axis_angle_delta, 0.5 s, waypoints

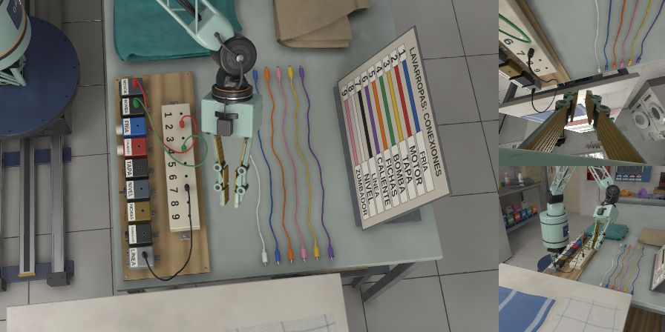R 714 -765 179, -8 -72 -69, 92 -31 23, 20. Base. Camera 644 -1233 1686, 7 33 -94, 99 -11 4

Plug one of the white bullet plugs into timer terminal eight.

position: 5.3 -6.9 -5.0; rotation: -0.72 0.50 0.47 22.8
base: 0.0 0.0 0.0
